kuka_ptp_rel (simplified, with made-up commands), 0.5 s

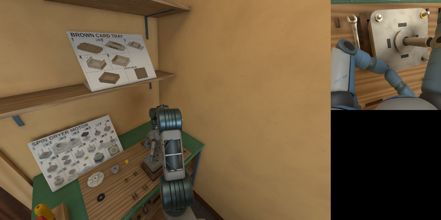R joints -2 16 29 93 -30 79 -47, 544 -11 97, -35 18 -92, 49 87 -1, 1, tips 0 -10 128, 115 0 146, 0 10 128, -115 0 146. Torso joints 580. Base. Camera 24 129 728, 80 -33 -50, -38 -92 0

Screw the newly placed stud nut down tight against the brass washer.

PTP_REL {A1 -1.24, A2 5.36, A3 -0.75, A4 1.86, A5 -6.11, A6 -3.40, A7 12.23}
GRIP(0.0)
SET_index({index_x -7.4, index_y 0.0, index_z 5.4})
SET_ring({ring_x 9.2, ring_y 0.0, ring_z 5.2})
